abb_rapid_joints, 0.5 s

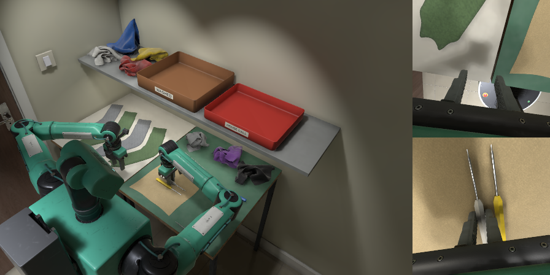R joints 76 1 -83 85 -105 96 -8, 528 126 796, 0 -1 -100, -100 0 0, 15. L joints 82 78 -80 134 -90 93 -123, 401 342 871, 1 0 -100, 1 -100 0, 46. Torso joints 513. Base. Camera -193 -590 1960, 61 44 -66, 60 -80 3
T_ROB_R: MoveAbsJ [75.5,1.1,-82.6,85.3,-105.1,95.9,-7.7], vmax, fine, tool0;
T_ROB_R: g_MoveTo 14.5;
T_ROB_L: MoveAbsJ [82.3,77.8,-80.0,134.1,-89.8,92.6,-123.2], vmax, fine, tool0;
T_ROB_L: g_MoveTo 45.6;
Set_torso [512.6];
Set_base [0.0,0.0,0.0];

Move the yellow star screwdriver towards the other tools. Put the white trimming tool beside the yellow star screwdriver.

T_ROB_R: MoveAbsJ [75.5,1.0,-82.6,85.2,-105.1,96.0,-7.7], vmax, fine, tool0;
T_ROB_R: g_MoveTo 29.5;
Set_base [0.0,0.1,0.0];
